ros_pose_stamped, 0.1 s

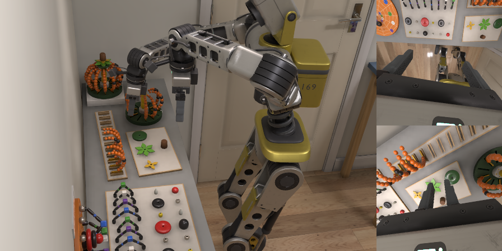R 501 -104 156, 13 8 -99, -1 -100 -8, 23. L 336 224 408, 0 0 -100, 0 -100 0, 110. Base. Camera 373 1330 1160, -5 -80 -60, -100 2 5
right_pose: {position: {x: 0.5009, y: -0.1038, z: 0.1556}, orientation: {x: -0.997, y: 0.005, z: -0.065, w: 0.039}}
right_gripper: {position: 0.0233}
left_pose: {position: {x: 0.3359, y: 0.2244, z: 0.4079}, orientation: {x: -1.000, y: -0.001, z: -0.001, w: 0.001}}
left_gripper: {position: 0.1100}
base: {forward: 0.0000, left: 0.0000, turn_left: 0.000}

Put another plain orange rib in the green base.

right_pose: {position: {x: 0.5286, y: -0.0706, z: 0.1463}, orientation: {x: -0.992, y: -0.096, z: -0.064, w: 0.059}}
left_pose: {position: {x: 0.3360, y: 0.2245, z: 0.4078}, orientation: {x: -1.000, y: -0.001, z: 0.000, w: 0.000}}
